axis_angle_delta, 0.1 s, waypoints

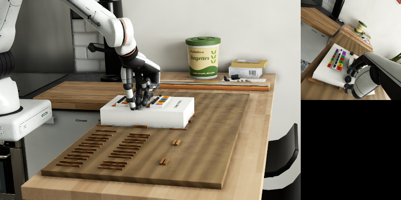R 576 33 104, 0 -1 -100, 23 97 -1, 36, tips 21 38 177, 34 95 178, 9 95 178, -14 57 94, -30 55 85. Base. Camera 1033 -1577 544, -24 94 -25, 97 24 -4

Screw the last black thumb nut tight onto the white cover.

position: 0.0 0.0 -0.3; rotation: 0.00 0.04 1.00 34.1; gripper: 2.8; thumb: 0.0 0.6 0.0; index: 0.0 -0.4 0.0; middle: 0.0 -0.4 0.0; ring: 0.0 0.0 -0.1; little: 0.0 0.0 0.0
base: 0.0 0.0 0.0
